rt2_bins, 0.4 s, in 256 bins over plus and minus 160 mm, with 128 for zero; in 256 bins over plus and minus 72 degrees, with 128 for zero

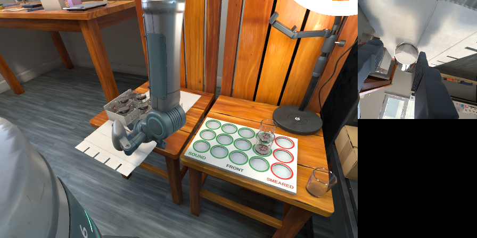R 262 368 455, -41 65 -64, -85 -53 0, 59. Base. Camera 249 -139 901, 31 72 -62, 90 -44 -7

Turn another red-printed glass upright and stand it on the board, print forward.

0 123 134 127 106 115 129 87 128 128 128
